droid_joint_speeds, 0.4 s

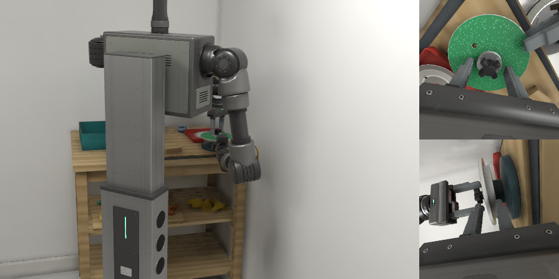R joints -1 14 -37 97 8 1 -80, 521 -55 66, 87 50 0, 0 0 -100, 26. L joints 92 -13 -126 54 -60 21 -120, 588 -13 97, 0 0 -100, -98 22 0, 58. Torso joints 848. Base. Camera -1404 -827 651, 89 38 -27, 40 -91 4

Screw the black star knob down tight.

[-0.04, 0.02, 0.00, 0.04, 0.01, 0.01, 0.00, 0.73, 0.04, 0.01, 0.02, 0.05, -0.02, 0.00, 0.02, 0.45, 0.000, 0.000, 0.000, 0.000]
